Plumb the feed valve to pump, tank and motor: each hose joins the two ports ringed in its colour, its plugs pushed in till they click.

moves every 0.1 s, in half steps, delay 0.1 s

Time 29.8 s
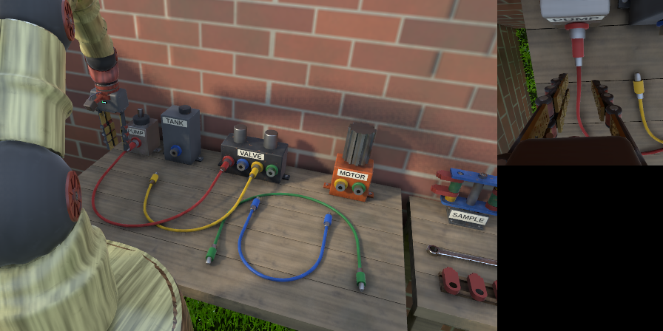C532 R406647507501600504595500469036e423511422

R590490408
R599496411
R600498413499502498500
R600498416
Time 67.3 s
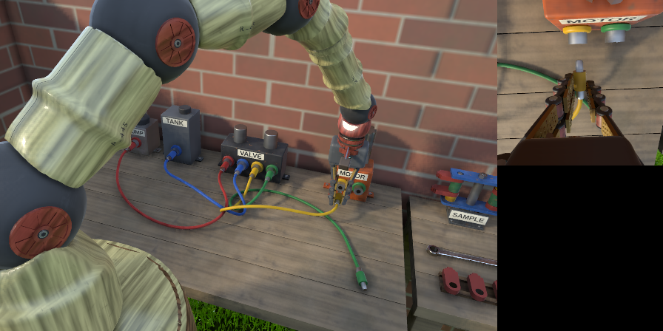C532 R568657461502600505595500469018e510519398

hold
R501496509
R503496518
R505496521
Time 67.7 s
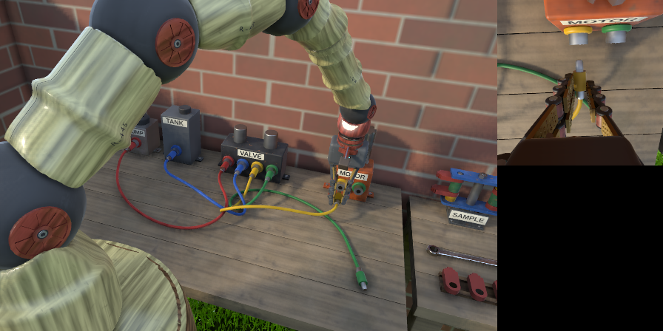C532 R569657463502600505595500469018e511521399

R505496521
R504494519
R504496519
R508492526503500498500
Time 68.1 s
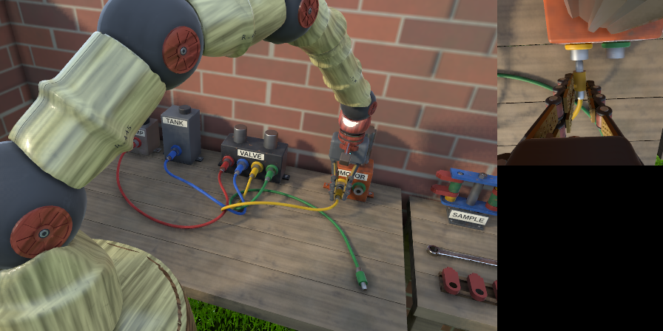C532 R570657467501600505595500469018e511524401

R510492535506500498500
R513492547509500496500
R518492553513500494500
R516492550513500494500
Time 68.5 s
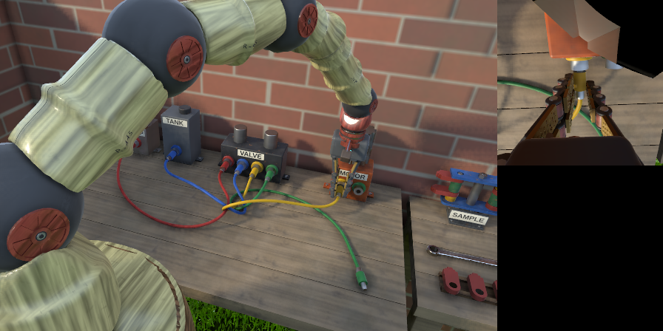C532 R571657470501600505595501469018e512529404

R516492547
hold
R514492544
R510492532511502495500
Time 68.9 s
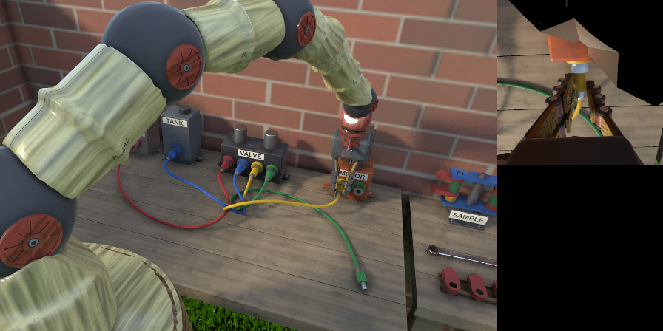C532 R571657471501600505595501469018e512530404

R507492520507502495500
R500492507505500497500
R496494498503500498500
R495494496502500499500
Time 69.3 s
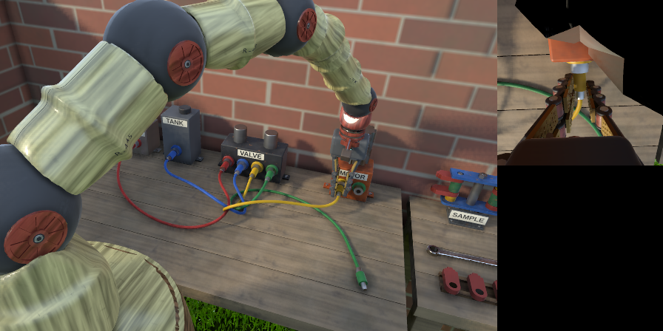C532 R571657471501600505595500469018e512527403

hold
hold
R496494498502500499518
hold
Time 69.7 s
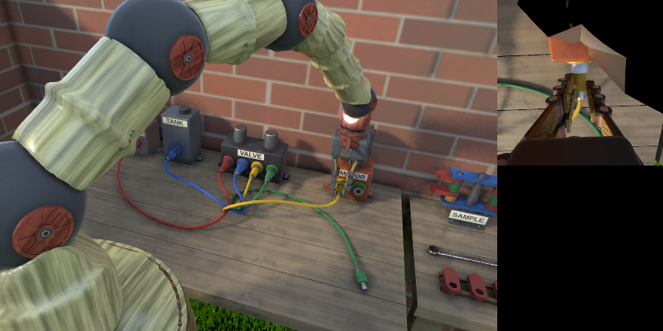C532 R571657471501600505595500469018e511526403

hold
hold
hold
hold
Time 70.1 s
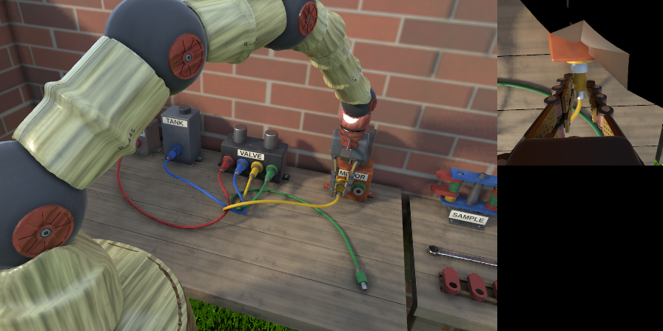C532 R571656470502600505595500469028e511526403

R498498497
hold
R498494497
R495474493
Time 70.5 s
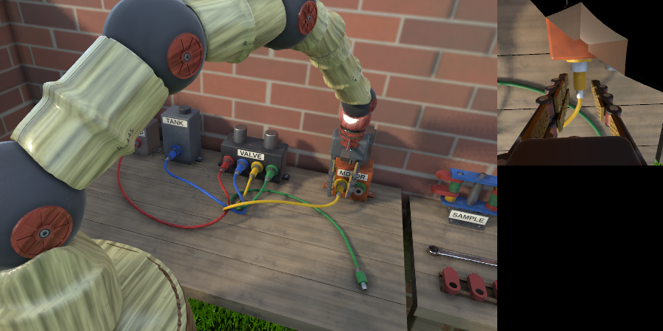C532 R571657470502600505595500469036e511526402

R494452485500504500500
R494442467500526500500
R494450446500550500500
R497470429500574500500
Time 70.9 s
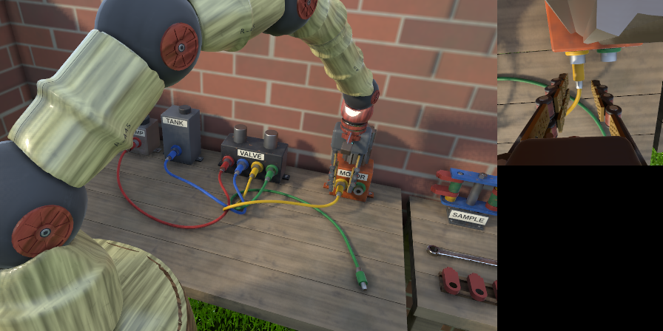C532 R571648465502600505590500457036e509515397

R500486420500592500500
R501498414501600502500
R499498415501602502500
R498498413498602501500
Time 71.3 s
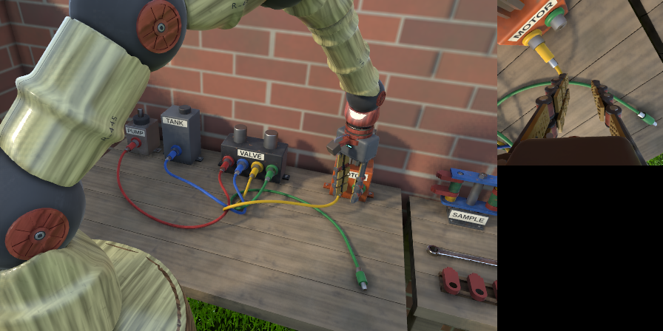C532 R571646448505600503544501410036e509507389

R498498413498602501500
R498500413500602500500
R498500413500602500500
R498502413498604501500
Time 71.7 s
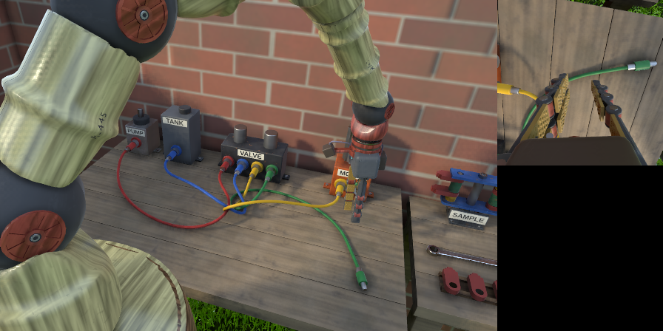C532 R571646430505600499470501404036e509502382

R499502415498602501500
R499504415500600500500
R499502418500598500500
R497502426500588500500
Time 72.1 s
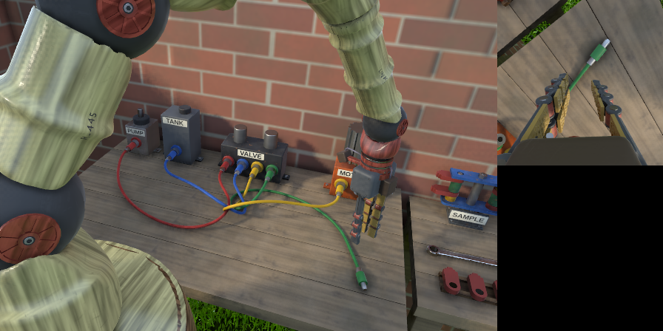C532 R571648412503600496413501450036e511499374

R498500438500574500500
R498500452498556501500
R499500467498540501500
R497498482499522498500
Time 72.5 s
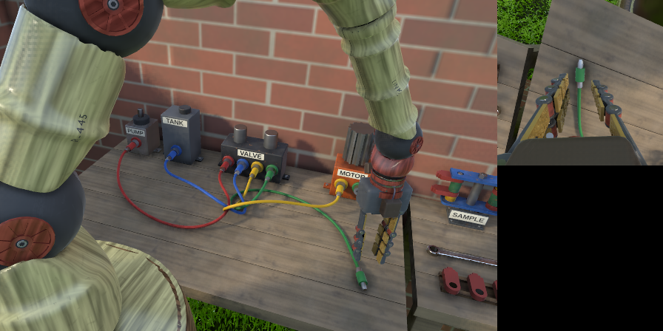C532 R571648400500600495400500499036e513498368

hold
Re510502510
hold
hold
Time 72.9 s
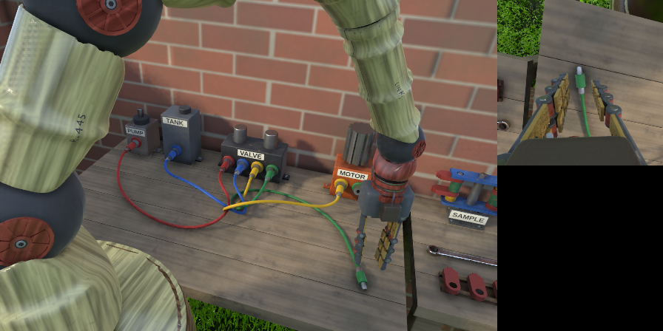C532 R571648399500600495400501505036e513497368

hold
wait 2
R498496497
hold
hold
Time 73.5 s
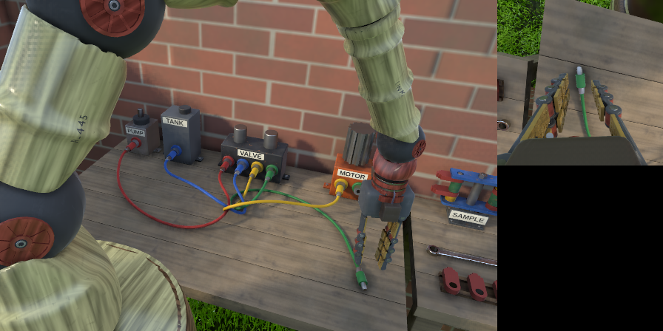C532 R571649398500600495400500505036e513497368

hold
R497512509501498502500
R498530518501496502500
R498546521500494500500
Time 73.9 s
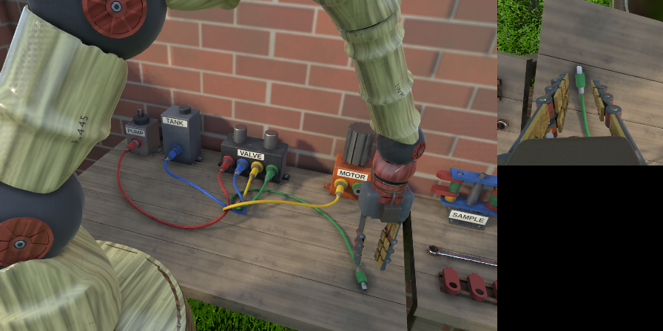C532 R571652400499600495400499503036e515500370

R498550521500494500500
R496548515
R497540507502498499500
R497530500
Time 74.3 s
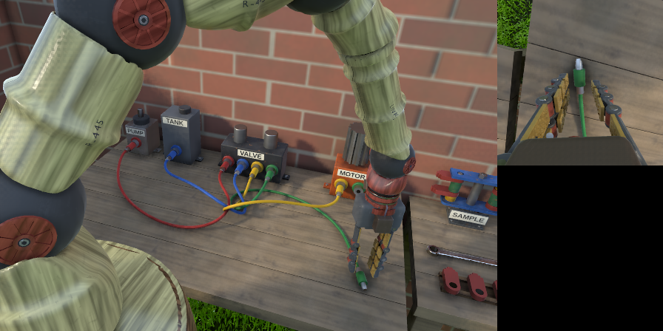C532 R571663404499600495400499500036e518509374

R496520498502500499473
R496512498
hold
R499498498
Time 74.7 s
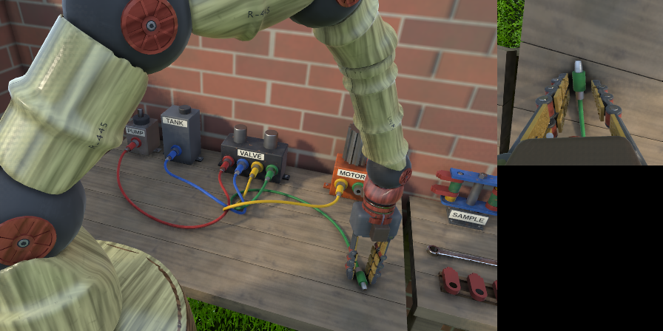C532 R571667404500600495400500500036e519511375

hold
hold
hold
hold
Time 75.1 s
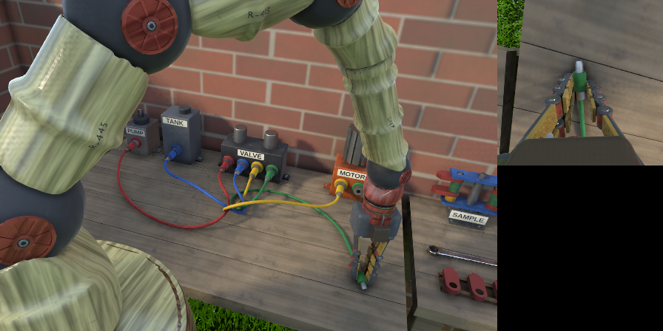C532 R571667404500600495400500500019e519511375

hold
R497472500
R498448501500496500500
R499432513500476500500
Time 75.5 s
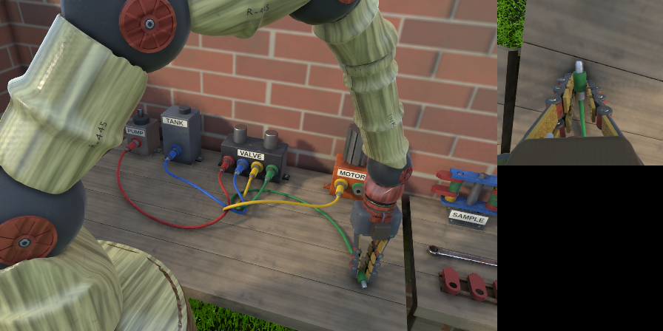C532 R572662404500600496400500499018e518507374

R498436526498452501500
R505452545499426498500
R508472558500406500500
R509486562500398500500
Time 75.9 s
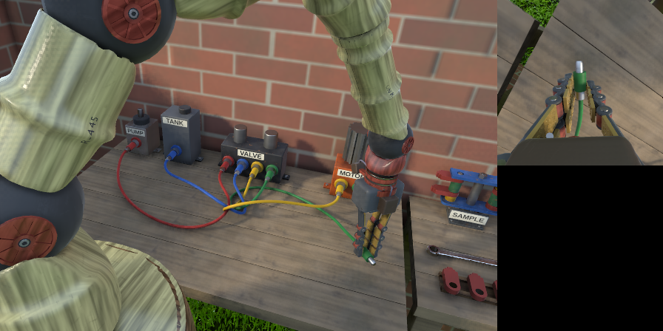C532 R573652413502600496413500450018e514503376

R506490561500396500500
R505490560500394500500
R505488560500394500500
R506488561502396499500
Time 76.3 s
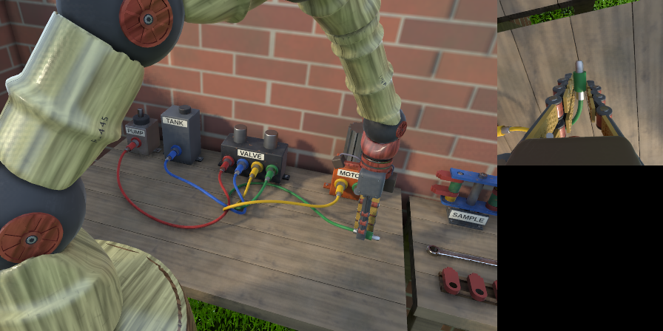C532 R575651426504600498473499404018e513506382

R506490561502396499500
R506492561500394500500
R506492561500394500500
R507494563502396499500
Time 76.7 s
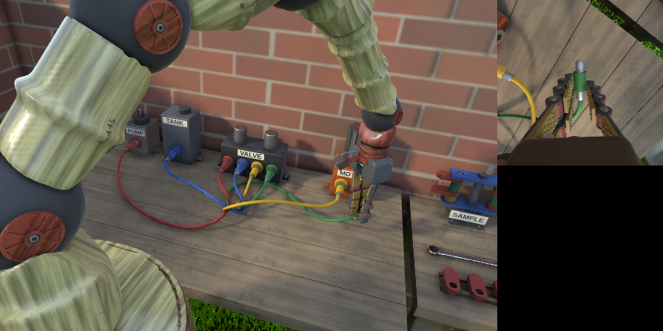C532 R577650440504600502548500412018e513510387

R507498563502400499500
R510510564502414499500
R511522561500432500500
R512528548500456500500
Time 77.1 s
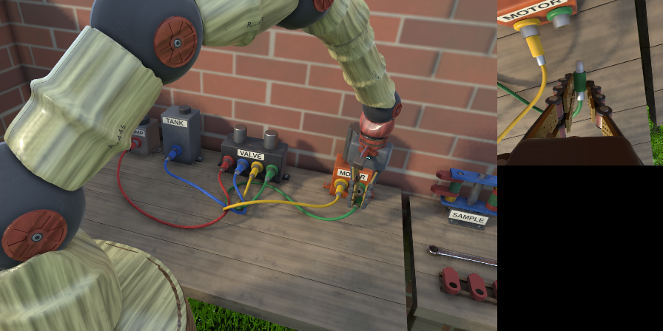C532 R579653454502600504591500458018e516519394

R508526533502476499500
R503514515502490499500
hold
hold
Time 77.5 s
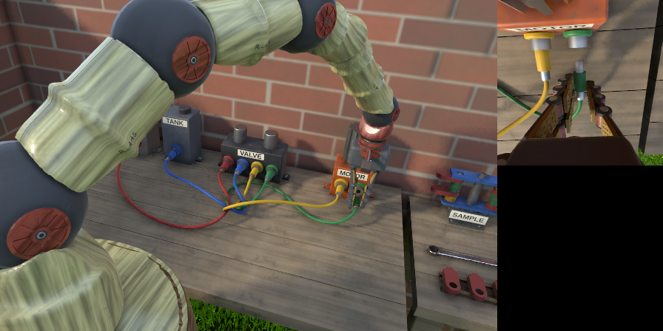C532 R581657458501600504595500468018e517525396

hold
hold
R500498507500498500500
R502496513
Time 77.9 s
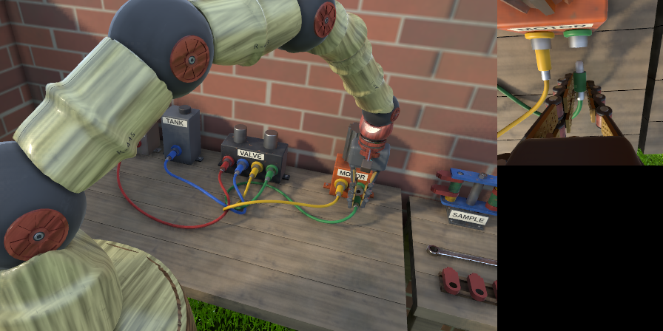C532 R581657459501600505595500468018e517525397

R503496518500498500500
R501496516
R503496518
R504494517
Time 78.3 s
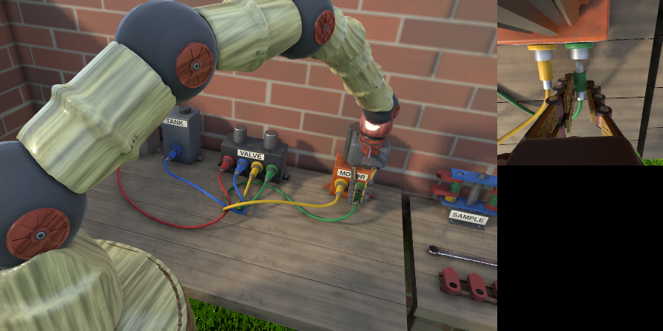C532 R582657463501600504595500469018e517529399

R507492524503500498500
R510492535506498498500
R512490545509500496500
R515490553514500495500
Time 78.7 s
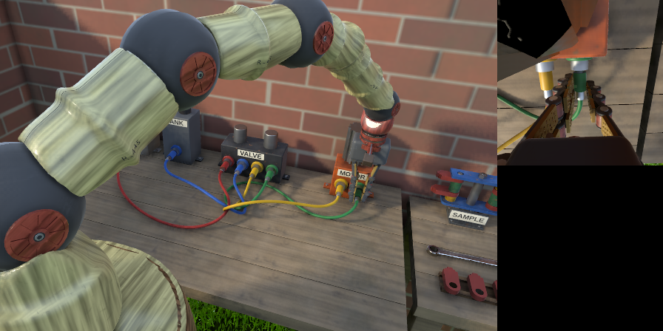C532 R584657466501600505595501469018e518533400

R516490550
hold
hold
R513490542
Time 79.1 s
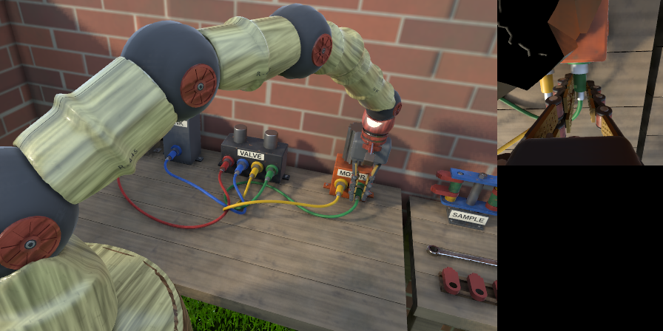C532 R584657467500600505595502470018e519537401

R509490530510502493500
R504490519507500495500
R500492507504500495500
R496494498500500497500
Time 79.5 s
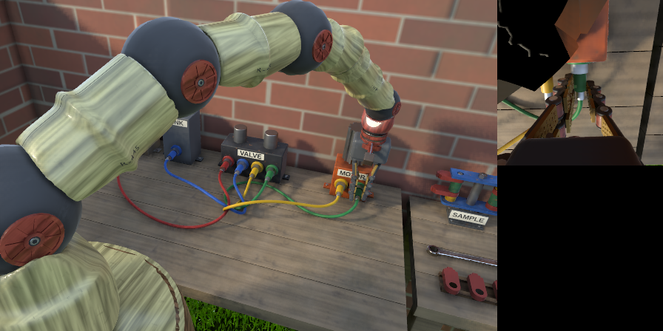C532 R584657467501600504595501470018e518534401

R495494496
hold
hold
R495494496502500499518
